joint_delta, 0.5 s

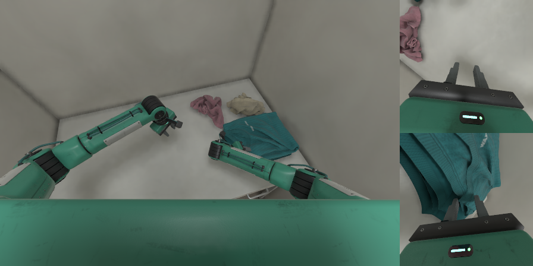R joints 30 17 -72 70 -6 -105 40, 529 -240 898, 24 -78 -57, 18 -55 82, 39. L joints 40 33 -61 96 47 -79 -76, 577 145 1029, 16 -12 -98, -77 60 -21, 36. Torso joints 941. Base. Head 0 57. Camera 125 1 1718, 54 0 -84, 0 -100 0

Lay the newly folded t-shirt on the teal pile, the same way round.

R500505501501500503498485 B500500500
